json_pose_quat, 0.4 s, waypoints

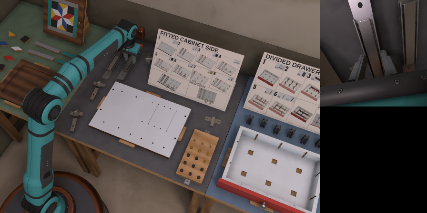R 820 -279 47, 0 0 -100, 19 98 0, 34. Camera -249 -678 1425, 51 11 -85, 21 -98 -1
{"arm": {"position": [0.820, -0.279, 0.047], "rotation": [0.001, 0.098, 0.995, 0.002], "gripper": 0.034}}

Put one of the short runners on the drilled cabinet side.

{"arm": {"position": [0.644, -0.270, 0.058], "rotation": [0.000, 0.103, 0.995, 0.000], "gripper": 0.025}}
